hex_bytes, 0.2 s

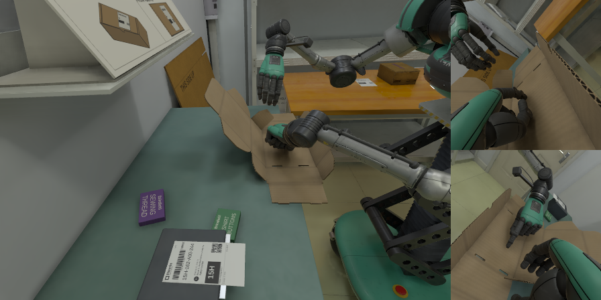R 138 297 770, -13 99 0, -15 -2 -99, 42, tips 15 18 124, 21 73 125, 4 75 125, -12 76 121, -28 78 109. L 132 405 598, -22 94 25, 2 26 -97, 0, tips 33 -78 95, 29 -110 121, 5 -40 64, -10 -37 59, -22 -38 55. Base. Camera 1201, -4 54 84, 100 7 0

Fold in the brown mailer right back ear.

7C886E8057D27C45BA90B8047DB80980082C7FC800800800800800800800800800800800800800800800FFF800800800800800800800800800800800800800800800800800800
